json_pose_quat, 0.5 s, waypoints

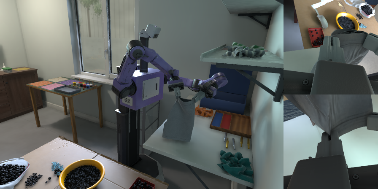R 417 -108 310, 62 -66 -42, 78 59 22, 4. L 514 -87 312, -27 -87 -42, -96 20 20, 2. Base. Camera 887 -968 651, -62 71 -33, 75 67 2
{"right": {"position": [0.417, -0.108, 0.310], "rotation": [0.519, 0.428, 0.724, -0.152], "gripper": 0.004}, "left": {"position": [0.514, -0.087, 0.312], "rotation": [0.466, 0.574, -0.618, 0.269], "gripper": 0.002}, "base": [0.000, 0.000, 0.000]}

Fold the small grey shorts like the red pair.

{"right": {"position": [0.417, -0.108, 0.311], "rotation": [0.519, 0.427, 0.725, -0.152], "gripper": 0.000}, "left": {"rotation": [0.466, 0.573, -0.618, 0.269], "gripper": 0.000}}
